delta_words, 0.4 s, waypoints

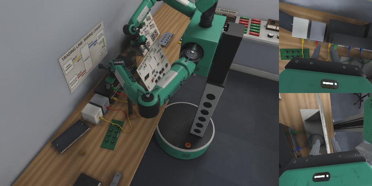R 41 901 1226, 54 84 3, 80 -50 -34, 40. L -204 963 930, -33 93 15, 41 0 91, 35. Base. Camera 1192, 0 75 66, 100 1 0

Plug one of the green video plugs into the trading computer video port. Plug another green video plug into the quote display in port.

R up 1 L left 1 up 7 near 2
